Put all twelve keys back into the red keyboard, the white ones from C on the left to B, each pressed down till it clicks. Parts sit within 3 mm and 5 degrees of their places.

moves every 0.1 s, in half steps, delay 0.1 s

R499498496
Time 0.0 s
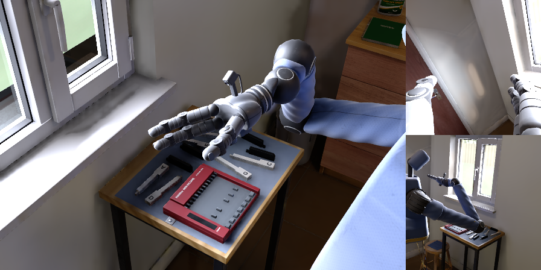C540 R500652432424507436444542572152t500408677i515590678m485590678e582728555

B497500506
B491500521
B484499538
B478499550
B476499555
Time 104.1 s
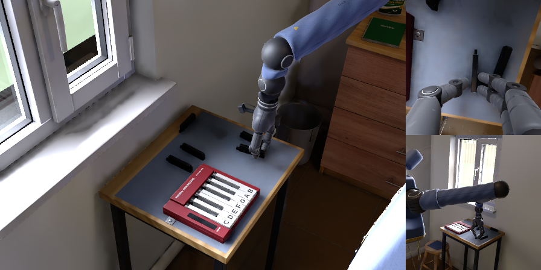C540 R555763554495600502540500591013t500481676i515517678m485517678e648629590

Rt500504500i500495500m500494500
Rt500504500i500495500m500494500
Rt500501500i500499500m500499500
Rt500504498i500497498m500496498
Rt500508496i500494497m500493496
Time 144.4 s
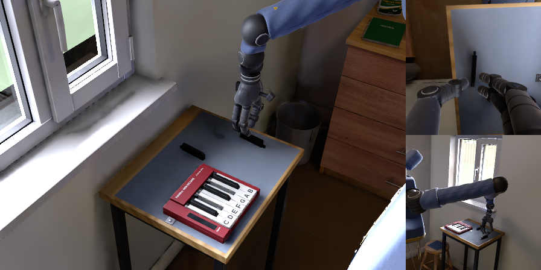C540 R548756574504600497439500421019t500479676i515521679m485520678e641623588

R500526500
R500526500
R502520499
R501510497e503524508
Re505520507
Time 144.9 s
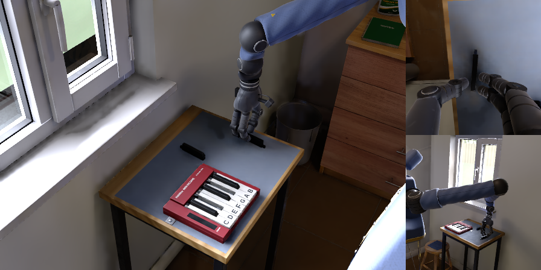C540 R548762574504600497439500421019t500479676i515521679m485520678e640628589

hold
hold
hold
Rt500504500i500494499m500495500
hold
Rt500504501i500494500m500495500
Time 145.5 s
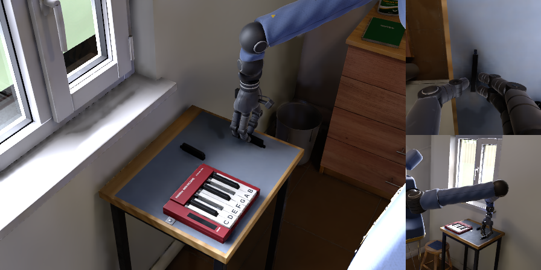C540 R548762574504600497439500421013t500481676i515517678m485517678e641629589

Rt500504500i500495500m500495500
Rt500505500i500495500m500495500
Rt500501500i500499500m500499500
Rt500505498i500497498m500497498
Rt500509496i500494497m500494497
Rt500511495i500492496m500492496
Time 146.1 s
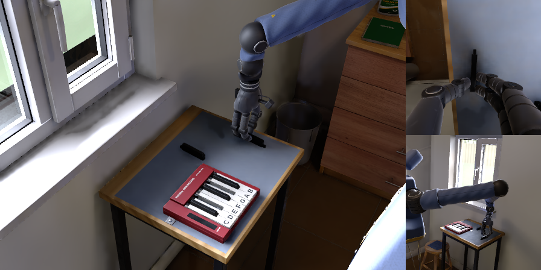C540 R548763574504600497439500421007t500484676i515514678m485514678e641629589

Ri500492497m500492497
Ri500491497
hold
hold
R501480497
R501458497
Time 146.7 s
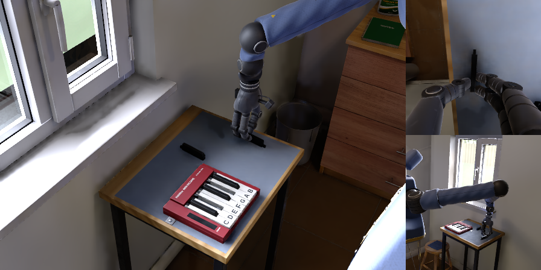C540 R548762574504600497439500421006t500485676i515513678m485514678e641628589

R496430491500492500500
R493416478498480501500
R487438460497458502500e491462487
R482476445494438502500e472474488
R476496436494428502500e464486490
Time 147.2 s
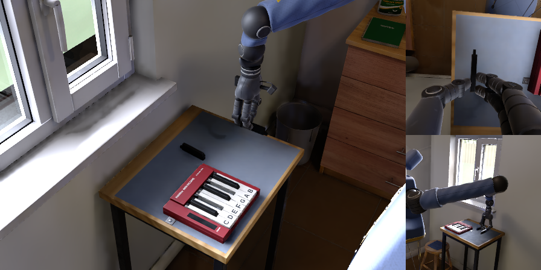C540 R546747568504600496458498409006t500485676i515513678m485514678e640619586

R478500435495426503500e464490490
R479498434495426506500e465488488
R479498434493428505500
R479498434493428505500
R478498435495428506500
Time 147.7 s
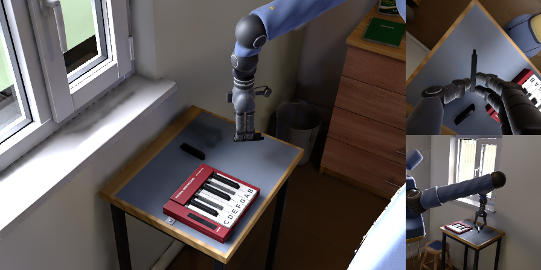C540 R540747552504600494525493403006t500485676i515513678m485514678e630615583

R478498435495428506500e464488486
R479498434493426507500e463486484
R479498434493426507500e463490484
R478498435494428509500e463492484
R478498435494428509500e463492484
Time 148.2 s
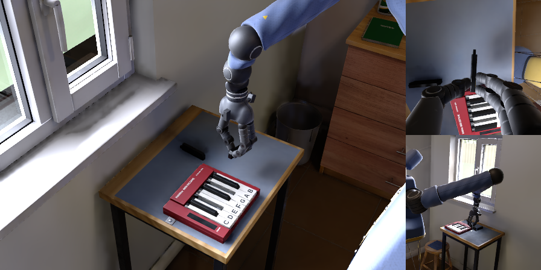C540 R534748535504599491581491442006t500485676i515513678m485514678e619611578

R478498435494428509500e462492483
R479498437494428509500e460492481
R478498435494428509500e460492481
R479498434495428511500e462492480
R479498434493428512500e464492479
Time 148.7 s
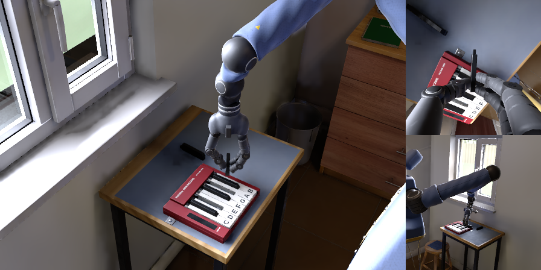C540 R527748516503599488599498513006t500485676i515513678m485514678e608607572

R479498434493426512500
R479498437495428511500
R479500437495430511500
R479498441495434511500e463492474
R483502451494446509500e469496480
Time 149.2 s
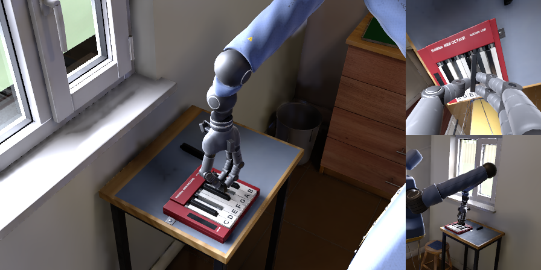C540 R522748501503599485574507567006t500485676i515513678m485514678e596604564

R489506462496460508500
R494512477496478505500
R499512491499492503500
R501506497500498500500
R501500497500500500500
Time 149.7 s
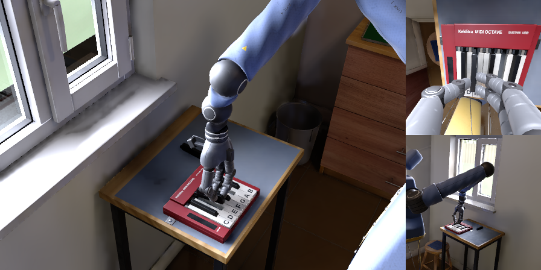C540 R520751495503599484554512583006t500485676i515513678m485514678e592605562

hold
hold
hold
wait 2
R498502501497500499500
R497506502494502499500
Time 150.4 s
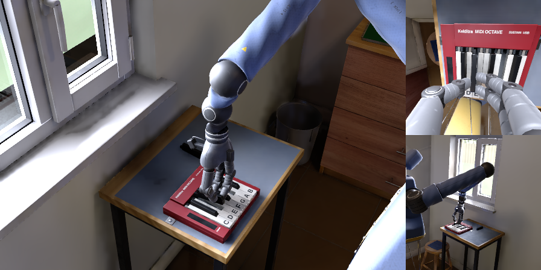C540 R520751495503598483554513583006t500485676i515513678m485514678e592606562

R497506502493502497500
R500504500493500497500
R503502501498500497500
R503500501502500496500
R498500497510498493500
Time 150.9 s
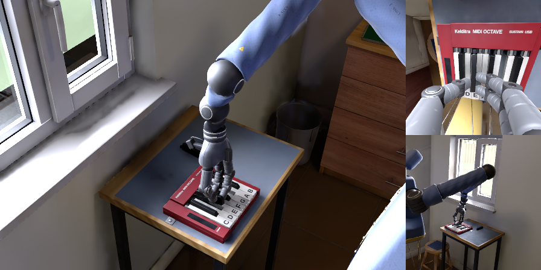C540 R520753496506598479555514582006t500485676i515513678m485514678e592608564

R494500492517496489500
R492502488521494488500
R493504486519494489500
R494502492513496491500
R498500497
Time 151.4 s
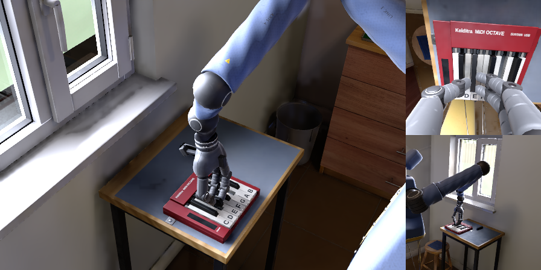C540 R518754495515599494552497585006t500485676i515513678m485514678e578603551

R501500497503500498500
R501498497503500501500
hold
hold
hold
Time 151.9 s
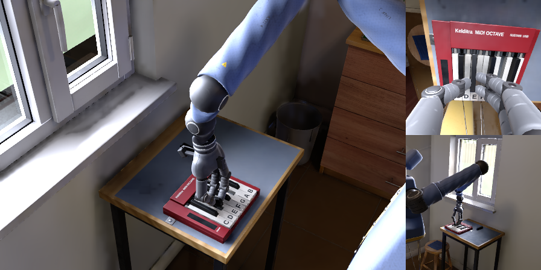C540 R518754495516599496552495585006t500485676i515513678m485514678e577603549

hold
R501500497
hold
hold
R501498497
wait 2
Rt500505498i500495498m500496498
Rt500501500i500499500m500499500
Rt500499500i500502500m500502500
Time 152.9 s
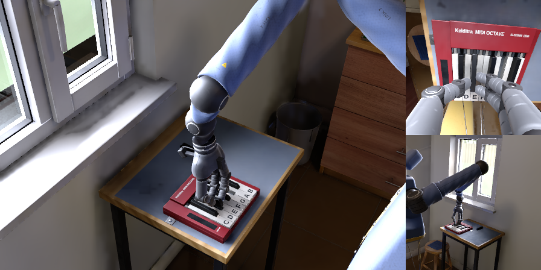C540 R518754495516599496552495585007t500484676i515513678m485514678e577603549

Rt500497500i500503500m500503500
Rt500496500i500504500m500504500
hold
Ri500503500
Rt500499500m500501500
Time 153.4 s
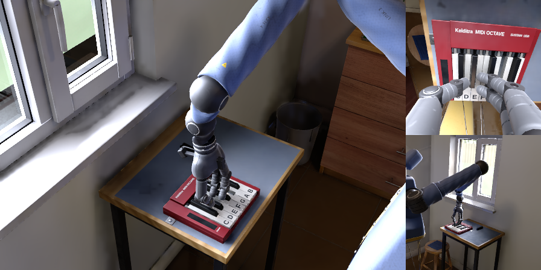C540 R518754495516599496552495585015t500480677i515518679m485518678e577603549

Rm500501500
Rt500499500
hold
hold
R498488497499500503500t500498500
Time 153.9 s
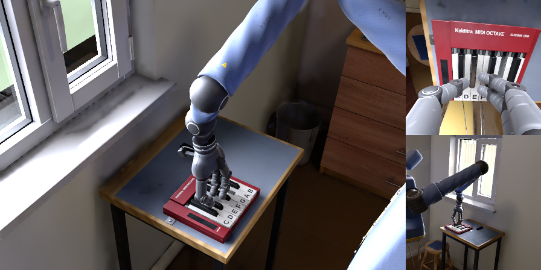C540 R518754495516599496552495585017t500480676i515519678m485519678e577603549

R495482496497500507500
R488484496495502518500t500499500e534496525
R482494498494502526500
R481502496493502529500t500501500
R481508496494502526500
